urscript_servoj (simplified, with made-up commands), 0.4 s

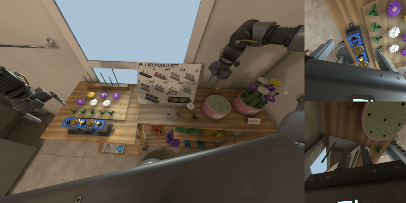R joints 116 54 -130 89 -69 19 20, 523 -476 192, 0 8 -100, -97 -22 -2, 28. L joints 119 56 -128 106 -73 12 -1, 481 440 202, 0 0 -100, 68 -74 0, 110. Torso joints 812. Base. Head -11 54. Camera 122 -14 649, 58 -11 -81, -19 -98 0
right: servoj([2.0272, 0.9434, -2.2688, 1.5555, -1.2080, 0.3297, 0.3491])
right: rq_move(190)
left: servoj([2.0822, 0.9718, -2.2306, 1.8424, -1.2781, 0.2053, -0.0213])
left: rq_move(0)
set_torso([0.812])
set_base([0.000, 0.000, 0.0000])
set_head([-0.1939, 0.9397])

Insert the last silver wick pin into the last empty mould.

right: servoj([1.9001, 0.9575, -2.2772, 1.2058, -1.1987, 0.3271, 0.0266])
left: servoj([2.0842, 0.9713, -2.2306, 1.8415, -1.2799, 0.2072, -0.0221])
set_torso([0.811])
set_base([0.000, 0.000, -0.0003])
